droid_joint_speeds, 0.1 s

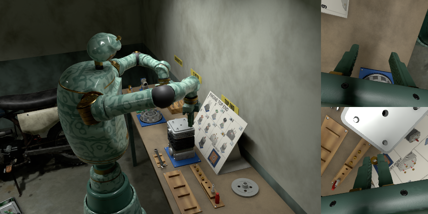R joints 112 15 -110 89 -101 90 -114, 487 -46 232, 0 0 -100, 40 92 0, 12. L joints 84 71 -81 131 -121 95 136, 370 251 207, 7 -20 -98, -97 -26 -1, 56. Torso joints 353. Base. Camera 380 -1330 976, -3 89 -45, 100 0 -6

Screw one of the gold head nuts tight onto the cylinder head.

[0.00, -0.25, -0.04, -0.12, 0.07, -0.06, -1.44, 1.00, 0.00, 0.01, 0.00, 0.00, 0.00, 0.00, 0.00, 0.49, 0.000, 0.000, 0.000, 0.00]
